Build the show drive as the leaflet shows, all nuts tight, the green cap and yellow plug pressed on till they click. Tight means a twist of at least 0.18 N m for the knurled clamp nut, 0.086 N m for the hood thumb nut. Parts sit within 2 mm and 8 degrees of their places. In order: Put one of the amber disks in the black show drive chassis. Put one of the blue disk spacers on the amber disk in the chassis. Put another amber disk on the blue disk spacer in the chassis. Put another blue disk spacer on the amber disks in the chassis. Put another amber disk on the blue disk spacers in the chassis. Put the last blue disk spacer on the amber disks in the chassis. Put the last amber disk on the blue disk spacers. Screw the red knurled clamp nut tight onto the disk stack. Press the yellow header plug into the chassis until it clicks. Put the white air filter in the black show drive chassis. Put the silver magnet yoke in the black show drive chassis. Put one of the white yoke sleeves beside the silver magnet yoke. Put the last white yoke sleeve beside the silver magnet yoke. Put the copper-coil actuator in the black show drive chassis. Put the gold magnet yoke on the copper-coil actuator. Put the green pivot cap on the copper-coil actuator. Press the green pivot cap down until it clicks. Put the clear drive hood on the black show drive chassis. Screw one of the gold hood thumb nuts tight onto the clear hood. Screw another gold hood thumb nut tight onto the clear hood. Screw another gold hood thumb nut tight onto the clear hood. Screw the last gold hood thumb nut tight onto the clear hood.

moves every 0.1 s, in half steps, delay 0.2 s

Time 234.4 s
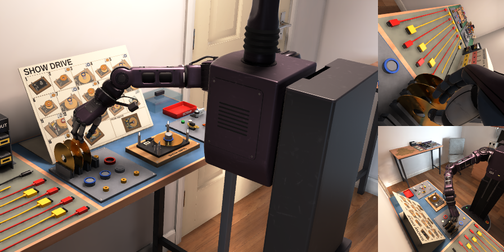C525 R432665572474594523434500425015t513525604i520553605m505553605r492534556l482533550e523618582

hold
Rm500502501
Rm500503501
hold
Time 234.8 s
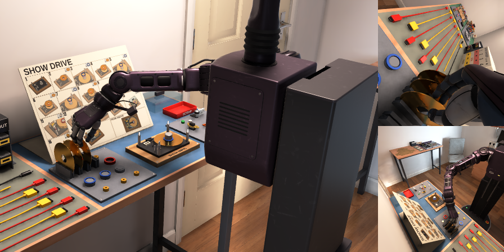C525 R431667573474594523433500425014t513525604i520553605m505552605r492534556l482533550e522619582

Rt500501500i500497500m500500501
Rt500504500i500495500m500497501
Ri500495500m500496501
Rt500504500i500494500m500495500
Rt500504501i500494500m500494500
Ri500494500m500494500
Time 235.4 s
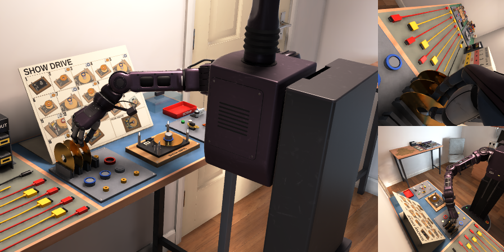C525 R431667572474594523434500425007t513529604i520548606m505549606r492534556l482533550e522619581

Rt500505500
Rt500505499m500498499
Rt501514494i498493497m499494496r500500498l500500499
Rt503524488i496488494m499489493l500500498
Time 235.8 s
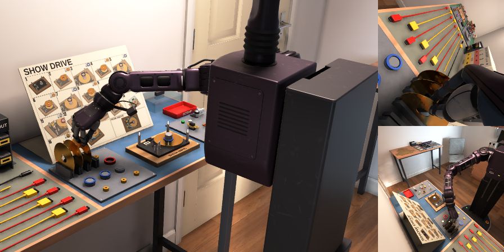C525 R431667573474594523434500425000t513531605i520543606m505543606r492534556l482533550e522619581

Rt504529484i495485492m499486491r500500497l501500498
Rt504527486l501500498
Rr500500498l501500498
Ri496486493r500500498l500500498
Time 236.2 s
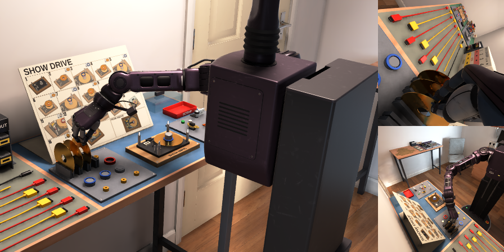C525 R431667573474594523434500425000t512534604i519542605m504542605r492534553l482533548e522619581

Rr500500498l500500498
R502498498
Rm499488492r500500498l500500498
hold
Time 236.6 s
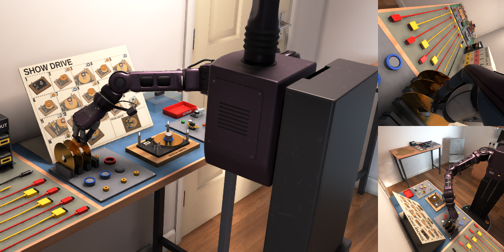C525 R431667573474594523434500425000t512534604i518542605m505542605r492534551l482533546e522619582

hold
R500482496m498488493r500501498l500501499
R500464496
R500452498
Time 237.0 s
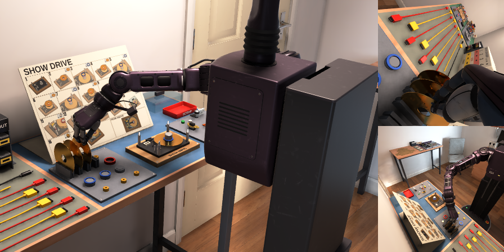C525 R431667573474594523434500425000t512534604i518542605m506542604r492534549l482533544e522619582

R502452498
R500456496t503527486r499501499l500501499
R500466496
R500478498
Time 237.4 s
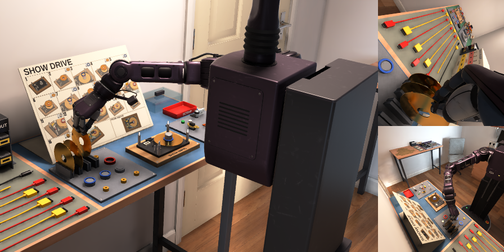C525 R431657573474594523434500425000t512534604i518542605m506542605r492535548l482534543e522614583

hold
hold
hold
R524502508516488498500e518486512
R550506520532476498500
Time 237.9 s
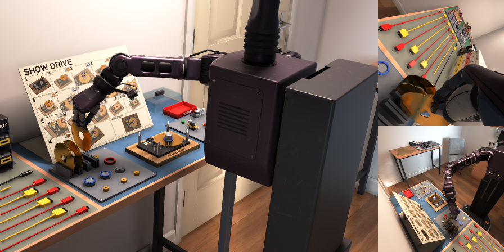C525 R431654573474594523433500425000t512534604i518542605m506542605r491535547l482535543e522613584

R568506530542466498500
R574508534544464498500
R574508536546462496500
R576510534548464496500
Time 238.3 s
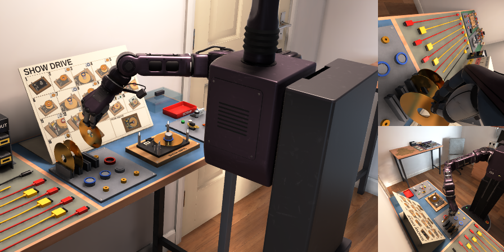C525 R439655577471589535444514418000t512534604i518542605m506542605r491535547l482535543e529611587

R576508534548462496500
R576508536546464496500
R576508538548464496500
R576510538548464498500m498487492r500501500
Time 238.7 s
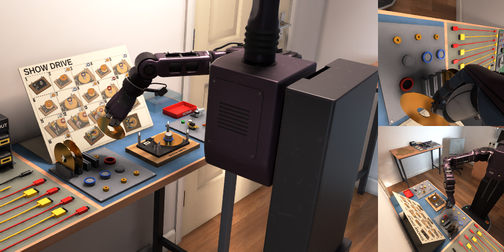C525 R454657585461575554467543416000t512534604i518542605m506542605r491535547l482535543e542608591

R576510536548462498500
R576510538546462496500
R576510538546464496500
R574510538546464496500
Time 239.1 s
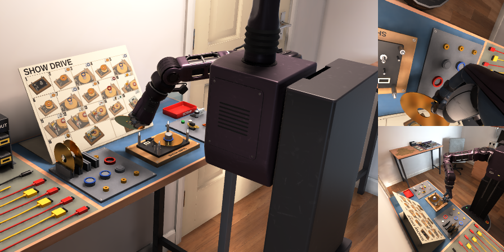C525 R471658595444553564491572432000t512534604i518542605m505542605r491536547l482535543e561606593

R574510538546464498500
R576508540548464498500
R576510542548464498500
R574514540546464496500
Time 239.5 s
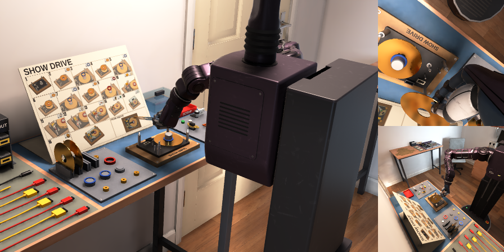C525 R484660602431536562505589454000t512534604i518542605m505542605r491536547l482535543e573604591

R558526532538472498500
R542538524528480498500
R524548512516488498500
R510552504
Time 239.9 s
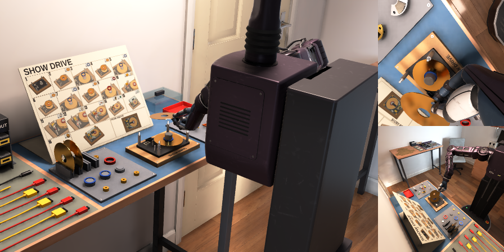C525 R498662610417519553514598486000t512534604i518542605m505542605r491536547l482535543e588601586

R500552500
R498546500500500500500
R498528498
hold
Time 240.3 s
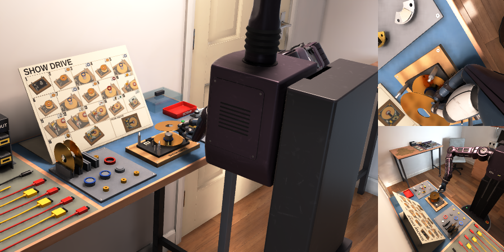C525 R501673612414516549515599494000t512534604i518542605m505542605r491536547l482535543e587604586

hold
Rt502526486m499488493
hold
R500500498
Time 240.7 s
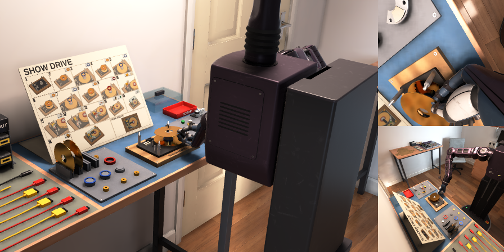C525 R501676612414516549515599494000t512534604i518542605m505542605r491536547l482535543e586606586

Ri498486494m498487492
R498504500
R498510500
R498512500
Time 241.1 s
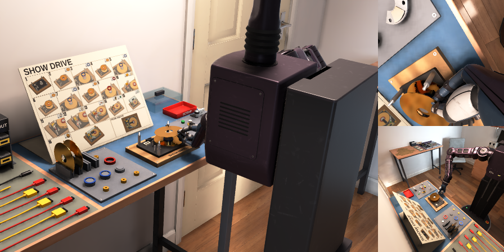C525 R501676612414516549515599494000t512534604i518542605m506542605r491536547l482535543e585606586

R500512500
R498510500
R498510498
hold
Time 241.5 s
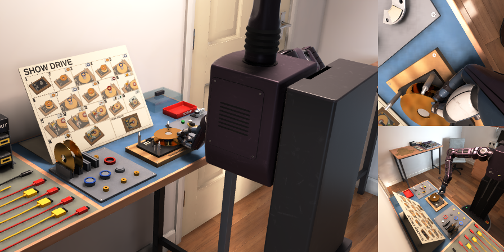C525 R501679612414516549515599494000t512534604i518542606m505542605r491536547l482535543e585607586

R500502498
hold
hold
hold
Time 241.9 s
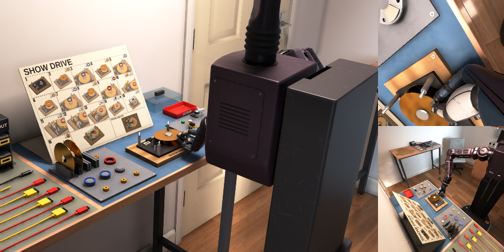C525 R501680612414516549515599494000t512534604i518542606m505542605r491536547l482535543e584608586

hold
R498500500
hold
hold
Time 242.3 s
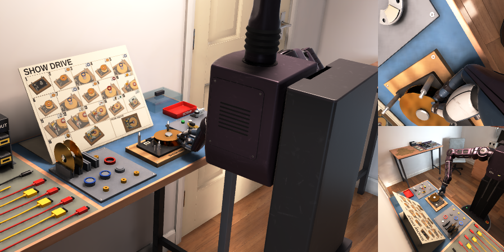C525 R501680612414516549515599494000t512534604i518542606m505542605r491536547l482535543e584608586

R498498498
hold
hold
Rt502522490i498487494m499488493
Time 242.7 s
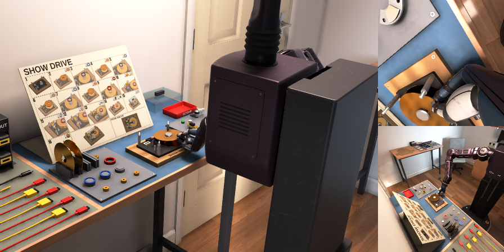C525 R501680612414516549515599494000t512534604i518542606m505542605r491536547l482535543e584608587

Rt501510497i500495498m499495498
Rt500499500i500501500m500501500
Rt500498500i499503500m501503500
Rt500496499i499504500m501505499
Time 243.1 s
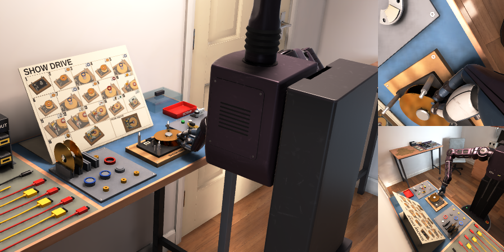C525 R501680612414516549515599494000t512533604i519543606m505543605r491536547l482535543e584608586

Rt500493500i500510500m501508500r500498502l500499503
Ri501508500m501510501r500498503
Rt501498501i501505500m500511502r500499506l501498505
Ri501501500m500511502r500499505l500500503
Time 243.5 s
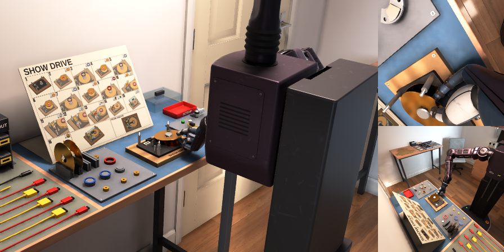C525 R500679612414516549515599494009t512527604i519551606m505546604r491534549l481534545e584608587

R506504496i501499500m500511502l500500502
R510500494m500512502r500500502l500500501
R518500488m500512502r500500502l500500501
R522500484
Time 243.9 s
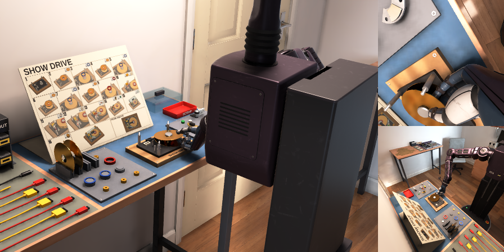C525 R501679612414516549515599494011t513527605i520552606m505550604r491534554l482534548e585607586

R522488486l501500501
R518474488
R516460490m500496500
R510454490m500493500l500499501
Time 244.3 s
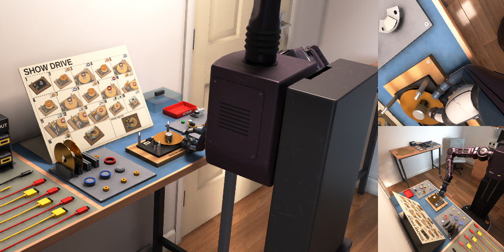C525 R505677609414516549515599493016t513527605i520551606m505559606r491534556l482534549e589605585

R506464494
Rm500496500
hold
hold
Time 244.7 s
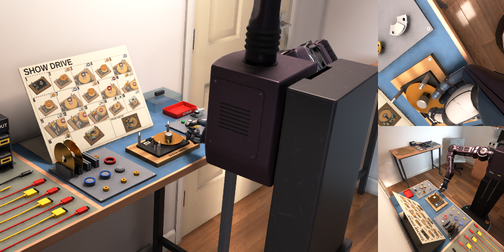C525 R507670608414516549515599494012t513527605i520551606m505553606r492534556l482533550e592601584

R498498498
Rm500500499
Rt500497500i500504501m500498498
Rt500487501i499515502m499490490
Rt500474501i497527501m499485476
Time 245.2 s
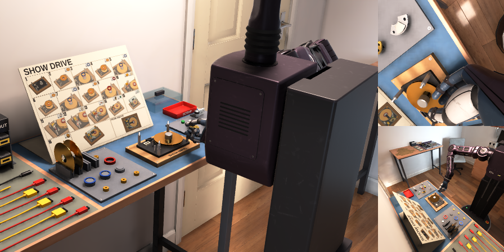C525 R507670608414516549515599494012t513527605i520551606m505552606r492534556l482533550e592601584

Rt500468499i494531498m500488467
Rt500474497i494523496m501495471
hold
Rm501499494
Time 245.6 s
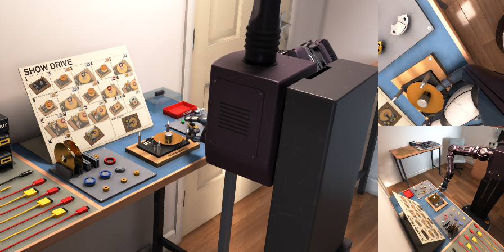C525 R507670608414516549515599494047t513499606i516582606m504536575r492534556l482533550e592601584

Rm500500496
R498500498t500503501i499497501
R478500484486516500500t500509500i499490498m500501498
R454500466468534500500t500511496i500488495
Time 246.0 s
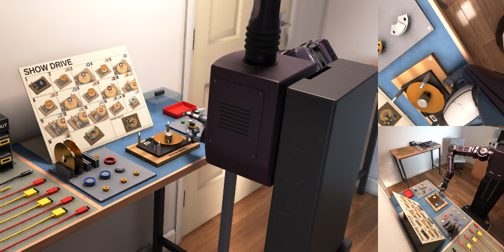C525 R507670608414516549515599494060t513489603i513589604m505536564r492534556l482533550e592601584

R432502450452550502500t500512492i500487488e434526528
R424502442444556502500t500512487i500490488
R420500440442560502500t500510491i500496495
R422500442442560500500t500505499i501497500m500500499r500500499l500500499
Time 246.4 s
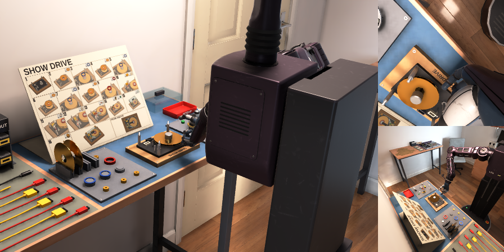C525 R500671603425526561511596473041t513502601i513574599m505537562r492534556l482533550e585604587

R420500444442560500500t499498500i500499499m499500500r500501500l501500500
R420500444440560502500t500502499i500497499m500500499r500500499
R422500444442560502500t501510496i501491497m500500498r500500498l500501499
R422500446442560502500t500500498i500501499m500500501r500499500l500500501
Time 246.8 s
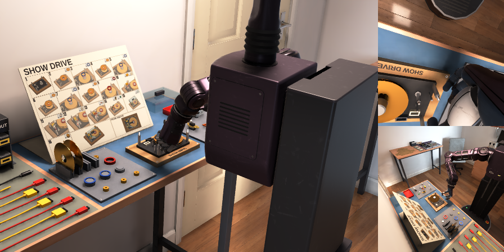C525 R483672591457557570487573433030t513509594i513568593m505537562r492534555l482533550e561612591

R422502448442560502500t500499498i500502499m500500501r500500501l500500501
R422502448442560502500l500500501
R426502450442560502500
R426502450442560502500
